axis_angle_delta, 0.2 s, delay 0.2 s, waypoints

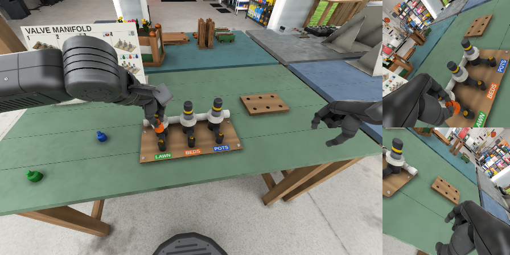R 364 -403 124, 0 0 -100, 100 0 0, 29, tips 14 16 124, 15 77 126, 7 43 74, -10 40 66, -22 39 60. L 444 51 135, 0 0 -100, -89 45 0, 1, tips 15 -34 124, 16 -55 126, 7 -45 63, -10 -43 56, -22 -42 50. Base. Head -6 41. Camera 137 -10 442, 66 -7 -75, -10 -100 1

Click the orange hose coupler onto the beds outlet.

right position: 0.0 -0.1 -0.1; rotation: -0.89 0.15 -0.44 0.1; gripper: 2.9; thumb: 0.0 0.0 0.0; index: 0.0 0.0 0.0; middle: 0.0 0.0 -0.1; ring: 0.0 0.0 0.0; little: 0.0 0.0 0.0
left position: -0.3 -5.5 -1.5; rotation: -0.33 -0.03 0.94 1.3; gripper: 0.0; thumb: 0.2 -1.3 -0.4; index: 0.2 1.2 -0.4; middle: 0.0 0.1 0.1; ring: 0.0 0.0 0.0; little: 0.0 0.0 0.0
base: 0.0 0.0 0.0
